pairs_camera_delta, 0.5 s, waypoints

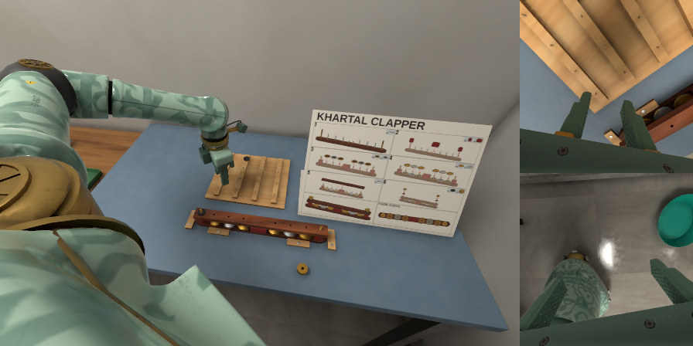R 353 749 160, -1 70 71, 1 71 -70, 110. L -113 7 688, 0 69 72, 47 64 -61, 40. Base. Head 43 46. Camera 1402, 0 -70 -72

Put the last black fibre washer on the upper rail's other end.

R: position x=+0 y=+0 z=+0 | L: position x=+43 y=-59 z=+75 rotation rx=+0.0 ry=-23.7 rz=-24.6 | head pan=-0.1 tilt=+0.0
